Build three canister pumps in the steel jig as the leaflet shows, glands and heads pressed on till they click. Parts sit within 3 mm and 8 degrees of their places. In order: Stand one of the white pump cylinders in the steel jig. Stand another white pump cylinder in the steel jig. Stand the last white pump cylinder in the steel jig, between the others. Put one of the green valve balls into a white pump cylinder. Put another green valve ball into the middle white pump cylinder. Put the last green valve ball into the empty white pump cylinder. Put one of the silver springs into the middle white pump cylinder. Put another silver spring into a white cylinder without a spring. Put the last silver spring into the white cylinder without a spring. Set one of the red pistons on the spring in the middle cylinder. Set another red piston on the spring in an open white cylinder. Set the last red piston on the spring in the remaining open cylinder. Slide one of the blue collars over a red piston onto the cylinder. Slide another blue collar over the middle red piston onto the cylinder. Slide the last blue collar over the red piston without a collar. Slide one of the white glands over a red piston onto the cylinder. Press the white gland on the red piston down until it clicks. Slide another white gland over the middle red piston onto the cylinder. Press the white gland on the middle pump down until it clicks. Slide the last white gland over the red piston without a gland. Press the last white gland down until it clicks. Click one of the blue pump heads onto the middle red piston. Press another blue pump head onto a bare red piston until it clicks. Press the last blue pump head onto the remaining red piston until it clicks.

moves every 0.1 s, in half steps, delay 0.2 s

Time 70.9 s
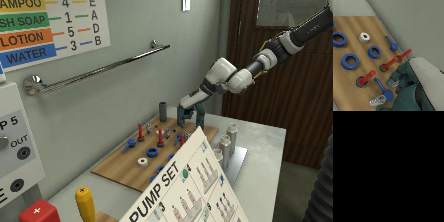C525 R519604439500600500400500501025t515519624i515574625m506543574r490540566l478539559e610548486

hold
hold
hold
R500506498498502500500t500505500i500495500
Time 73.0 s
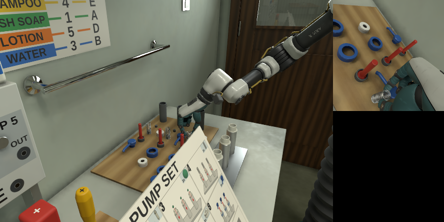C525 R518613442500600500400500502007t515530624i516560625m506544572r490540564l479539557e612554482

R529422458i501492497m500500497r500500497l500500498
R542426441
R549430430m500500497r500501497l500500498
R552440425500498498500
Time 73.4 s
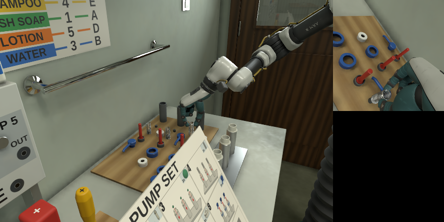C525 R521600438500600500400500502007t515530624i516560626m506544568r490540561l479540554e608544489

R555446423m500500497r500501498l500501498
R555450421
R556454417m500501498r499501498
R553464423
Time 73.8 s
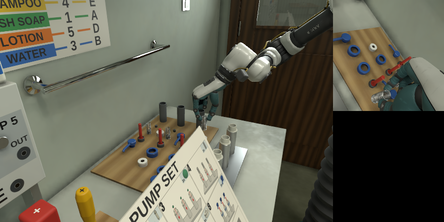C525 R531588424500600500400500501007t515530624i516560625m507544565r490541558l479540552e610551483

R548476432
R535490451
R522500471m500500499r500502499l500501500
R510506486
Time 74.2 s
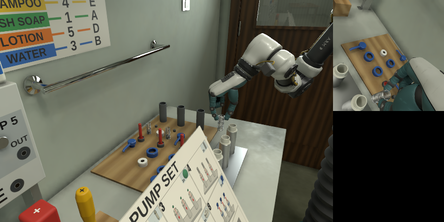C525 R541581410500600500400500501007t515530624i516560625m507545563r490542556l478541551e619573455

hold
hold
hold
hold
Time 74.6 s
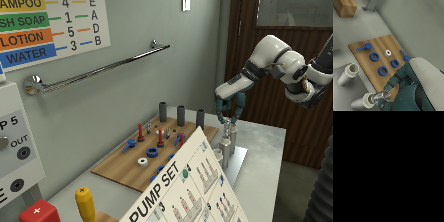C525 R544582406500600500400500501007t515530624i516560625m507545563r490543556l478542551e623576445

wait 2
R500502498
R500506498500500502500
R500510498
R502510499
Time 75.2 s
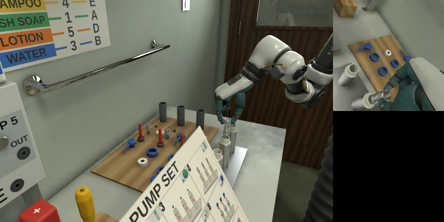C525 R544582406500600500400500501007t515530624i516560625m507545562r490543556l478542551e623576445

R502510499
R502510499
R500508498
R500510498
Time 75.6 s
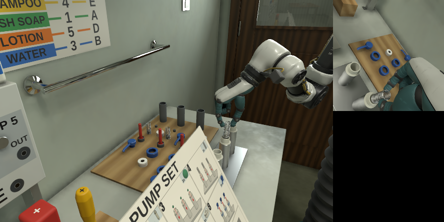C525 R544585406500600500400500501007t515530624i516560625m507545562r490543556l478542551e625577446

R500510498
R500510498
R500508498
R502510499
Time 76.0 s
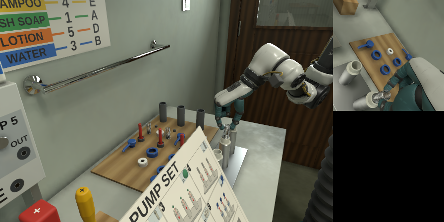C525 R544587406500600500400500501007t515530624i516560625m507545562r490543556l478542551e626577446

R502510499
R500510498
R500510498
R500510498
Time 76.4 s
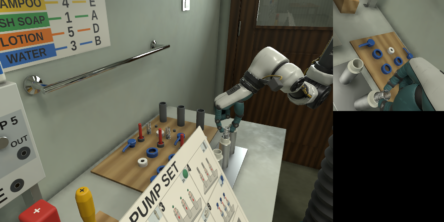C525 R544590406500600500400500501007t515530624i516560625m507545562r490543556l478542551e628577446

R500510498
R500508498
hold
R502500499
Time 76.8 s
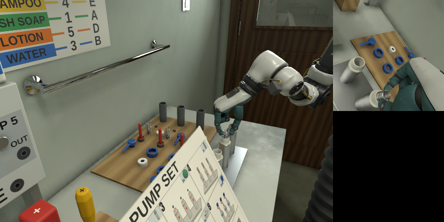C525 R544592406500600500400500501007t515530624i516560625m507545562r490543556l478542551e629577447

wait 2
Rt502509498i501494498
Rt501504499i500497499
Rt500499500i500501500
Rt500497500i500502500
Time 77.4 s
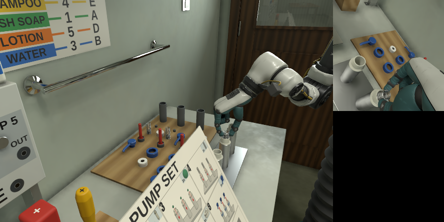C525 R544593406500600500400500501007t515530624i516560625m507545562r490543556l478542551e629577447

Rt500495500i500504500
Rt500488500i500513500m500499503r500498502l500499502
Rt500491500m500499504r500499504l501498503
Rm500498508r500498507l501498506
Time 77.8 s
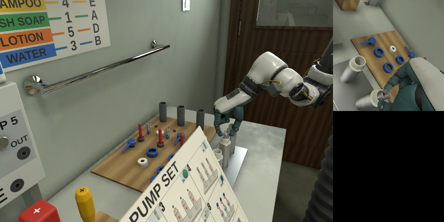C525 R544593406500600500400500501011t515528624i516562625m507545562r490543556l478542551e629577447

Rt500499500m500499507l500499503
Rm500500506r500500504l500500502
Rm500501504r500500502l500500502
R496494501500502500500r500500502
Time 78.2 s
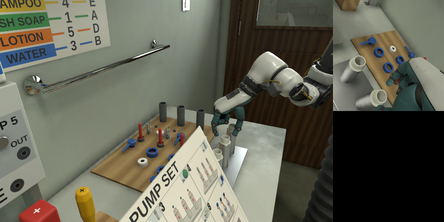C525 R544593406500600500400500501025t515519624i516574625m507543570r490541562l478540556e629577447

R490490508500506500500
R476488523500510500500r500500501l501500502
R461490540500512498500r500499501
R444496556500514500500
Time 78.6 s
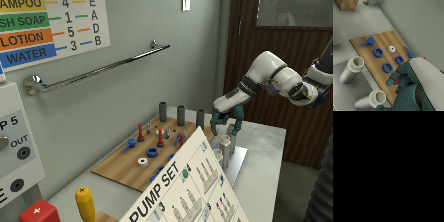C525 R543592407500600500400500503025t515519624i516574625m507544574r490541564l478540558e628577447

R436500566500516500500r500499501
R430506573500516500500
R430508571500516500500
R430512571500516500500
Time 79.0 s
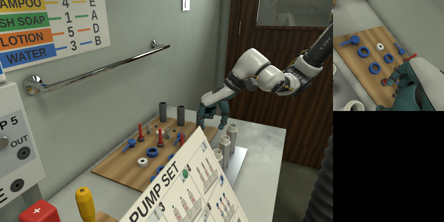C525 R533592417500600500401500512025t515519624i516574625m507544574r490540566l479540559e617569462

R429514569500514502500
R429518569500514502500
R431522569501514502500
R433528570502516500500
